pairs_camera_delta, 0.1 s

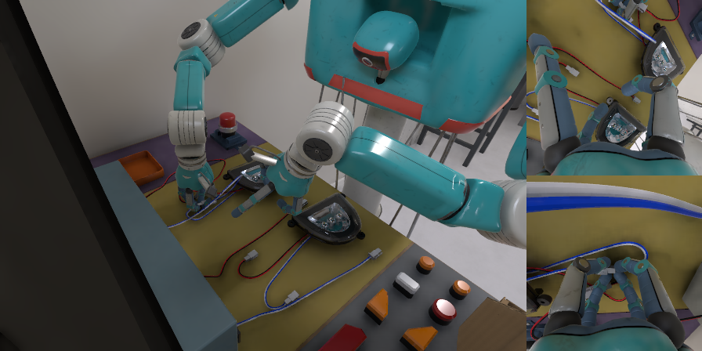R -159 70 744, -4 78 63, -98 -15 13, 11, tips 0 -16 124, 10 0 121, 0 8 121, -14 0 123. L 20 39 606, -32 46 83, -54 -81 24, 30, tips 0 22 111, 92 0 112, 0 -21 110, -94 0 110. Base. Camera 1403, 3 -78 -63

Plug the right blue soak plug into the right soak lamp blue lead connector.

R: position x=+0 y=+0 z=+0 rotation rx=+0.0 ry=+0.0 rz=+0.1 grip=+25 thumb thumb_x=+0 thumb_y=-10 thumb_z=-1 index index_x=+16 index_y=+0 index_z=+3 middle middle_x=+0 middle_y=+18 middle_z=+3 ring ring_x=-12 ring_y=+0 ring_z=+0 | L: position x=+35 y=+16 z=-1 rotation rx=-4.6 ry=+3.9 rz=+2.0 grip=-4 thumb thumb_x=+0 thumb_y=+0 thumb_z=+0 index index_x=+4 index_y=+0 index_z=-3 middle middle_x=+0 middle_y=+0 middle_z=+0 ring ring_x=-1 ring_y=+0 ring_z=-1 | base forward=+0 left=+0 turn_left=+0.0
